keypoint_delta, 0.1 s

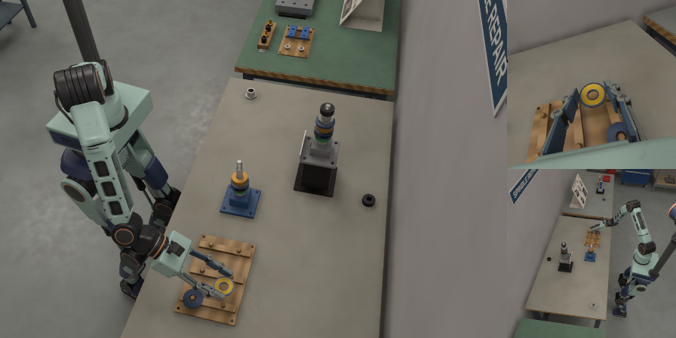R -87 1113 537, 79 57 -23, -27 -2 -96, 54. Base. Camera 2061, 0 77 64, 100 0 0

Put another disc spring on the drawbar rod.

R503471532494499522519499537 B500500500
